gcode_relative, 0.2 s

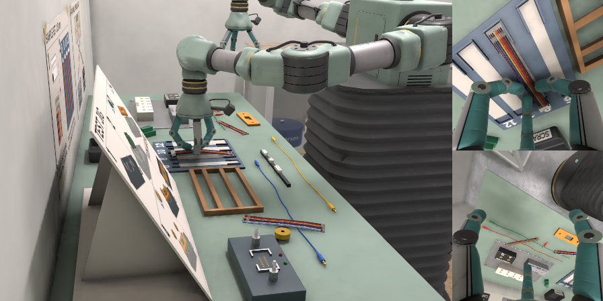R 366 -413 169, 0 0 -100, 0 100 0, 142, tips 0 -82 147, 71 41 147, -71 41 147. L 593 108 21, 0 4 -100, 0 100 4, 18, tips 0 22 133, 12 -8 131, -12 -8 131. Base. Camera 766 1240 446, -21 -92 -35, -98 21 3

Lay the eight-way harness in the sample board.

T2 G91 G1 X-0.3 Y-0.9 Z-5.4 A0.2 B0.2 C0.2 S3.3
